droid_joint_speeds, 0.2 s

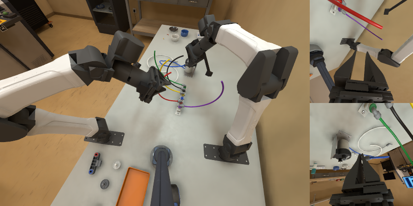R joints 21 26 70 54 78 -16, 489 -112 142, 38 36 -85, -65 76 4, 5. L joints 55 -30 115 42 63 -92, 217 15 264, 4 -84 -54, 33 -50 80, 28. Camera -74 12 599, 53 8 -85, 14 -99 -1

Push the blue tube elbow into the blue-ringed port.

[-0.15, -0.07, -0.44, 0.33, -0.52, -0.02, 1.00, 0.00, 0.00, 0.00, 0.00, 0.00, 0.00, 0.63]
